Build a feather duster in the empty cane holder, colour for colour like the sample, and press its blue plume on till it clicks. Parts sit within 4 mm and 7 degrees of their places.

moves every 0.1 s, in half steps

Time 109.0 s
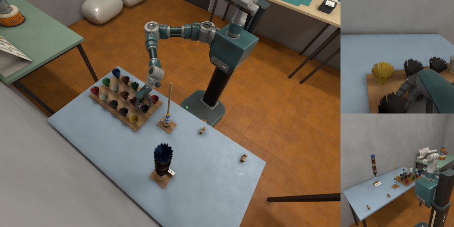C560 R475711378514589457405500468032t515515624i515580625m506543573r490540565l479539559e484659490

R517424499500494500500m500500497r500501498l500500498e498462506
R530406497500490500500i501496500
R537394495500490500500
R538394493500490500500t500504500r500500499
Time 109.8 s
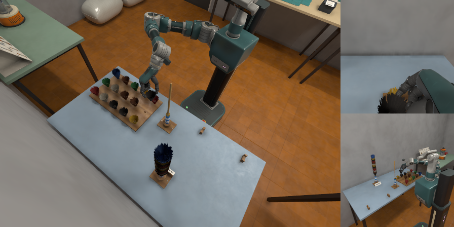C560 R487672376520589459410500457031t515515624i515579625m506543569r490541562l478540556e484642487

R536390486502488501500
R536390486502488501500
R537392485500488500500
R534392485500488500500
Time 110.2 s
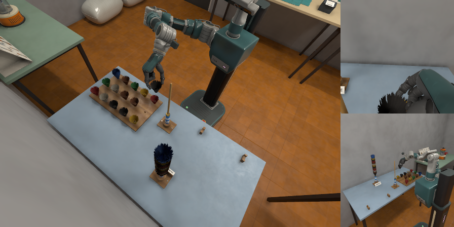C560 R495646373523589461414500448031t515515624i515579625m506543569r490541562l478540556e486631481

R534392482500488500500
R533392481500488500500
R533396481500490500500
R530402481500490500500
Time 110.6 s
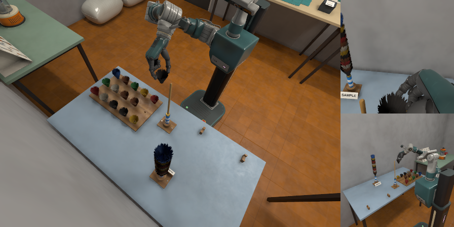C560 R501624369527589463419500441031t515515624i515579625m506543569r490541562l478540556e490620473

R524420484500492500500
R516444488500494500500t501504500
R509470492
hold
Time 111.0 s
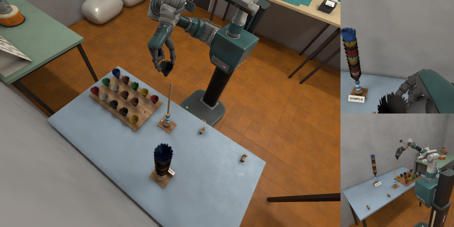C560 R504611366529589465422500437031t515515624i515579625m506543569r490541562l478540556e494614467

hold
R504500501
R507500498
R517504480
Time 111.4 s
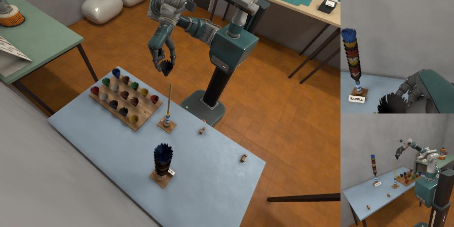C560 R505611366529589464422500438031t515515624i515579625m506543569r490541562l478540556e494614467

R529510464501500498500
R531512461
R526508470
R516506485
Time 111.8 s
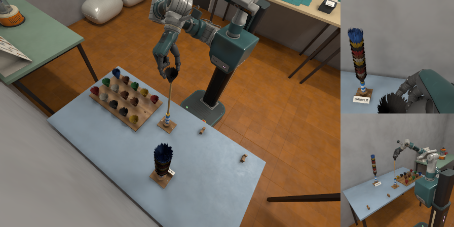C560 R510613359529589465422501438031t515515624i515579625m506543569r490541562l478540556e496613461

R505508494
R501508498
R501508498
R504508498
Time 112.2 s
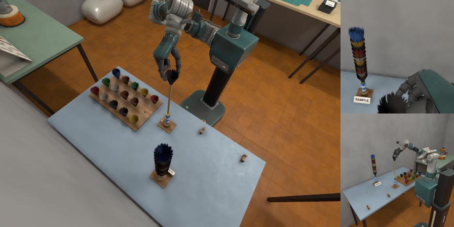C560 R510615358529589465422501438031t515515624i515579625m506543569r490541562l478540556e496614460

R503508500
R503506500
hold
hold
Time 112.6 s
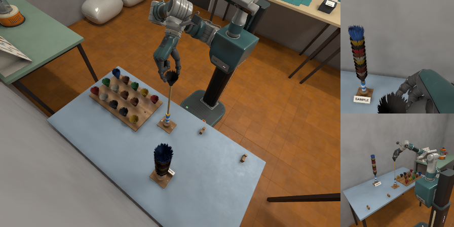C560 R510617358529589465422501438031t515515624i515579625m506543569r490541562l478540556e496615460

hold
hold
R504520501
R504546501e487520512
R500574500e480532517
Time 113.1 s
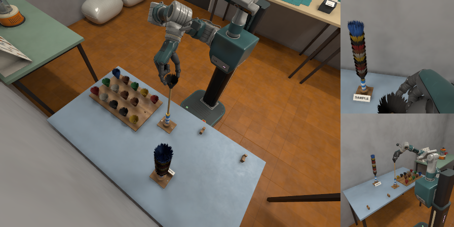C560 R510621358529589465422501438031t515515624i515579625m506543569r490541562l478540556e494616462

R501588498e477542517
R503598500e477548517
R503602500
R503602500
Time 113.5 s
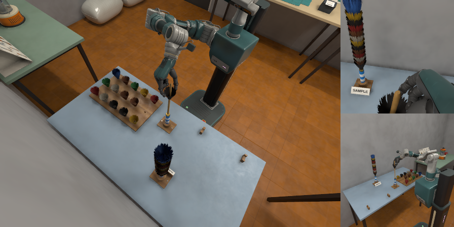C560 R510641358529589465422501438031t515515624i515579625m506543569r490541562l478540556e490626465

R503602500
R504602498
R503600500
R503596500
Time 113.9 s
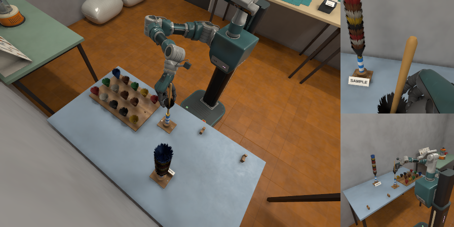C560 R510665358529589465422501438031t515515624i515579625m506543569r490541562l478540556e487636467

R503586500
R504566501
R503544500t501503500i500498500
R503522500t500501500i500499500
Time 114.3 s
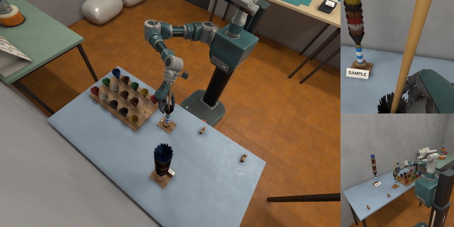C560 R510677358529589465422501438032t516515624i515580625m506543569r490541562l478540556e486643468

Rt500499500i500501500
Rt500499500i500501500
Rt500498500i500502500
Rt500497500i500503500
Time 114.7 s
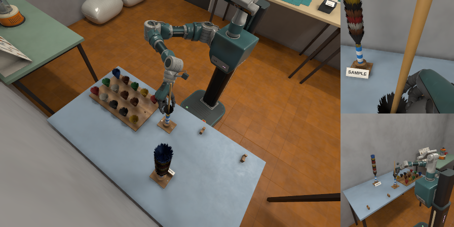C560 R510678358529589465422501438035t516513624i515582625m506543569r490541562l478540556e485644468

Rt500494500i500505500m500500501r500500501
Rm500500503r500500502l500500502
Rm500500503
Rm500500503r500500502
Rr500500502l501500501
